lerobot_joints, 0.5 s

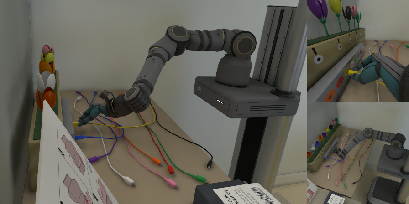R joints 10 86 53 69 49 -78 4, 664 72 35, 76 2 -65, 2 -100 0, 0, tips 13 31 104, 14 49 106, 6 38 53. Torso joints 589. Base. Camera 740 908 413, -34 -88 -33, -94 33 10
{"j1.pos": 9.9, "j2.pos": 86.4, "j3.pos": 53.0, "j4.pos": 69.0, "j5.pos": 48.7, "j6.pos": -78.0, "j7.pos": 3.8, "grip.pos": 0, "thumb_x.pos": 13.3, "thumb_y.pos": 30.8, "thumb_z.pos": 104.0, "index_x.pos": 14.4, "index_y.pos": 48.9, "index_z.pos": 105.5, "middle_x.pos": 5.6, "middle_y.pos": 38.0, "middle_z.pos": 52.6, "t1.pos": 588.7, "forward.pos": 0.0, "left.pos": 0.0, "turn_left.pos": 0.0}

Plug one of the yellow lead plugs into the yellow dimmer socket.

{"j1.pos": 8.0, "j2.pos": 87.8, "j3.pos": 53.0, "j4.pos": 64.1, "j5.pos": 49.0, "j6.pos": -76.3, "j7.pos": 1.7, "grip.pos": 0, "thumb_x.pos": 16.3, "thumb_y.pos": 48.8, "thumb_z.pos": 97.0, "index_x.pos": 16.9, "index_y.pos": 28.8, "index_z.pos": 96.3, "middle_x.pos": 5.5, "middle_y.pos": 38.1, "middle_z.pos": 52.5, "t1.pos": 588.7, "forward.pos": 0.0, "left.pos": 0.0, "turn_left.pos": 0.0}
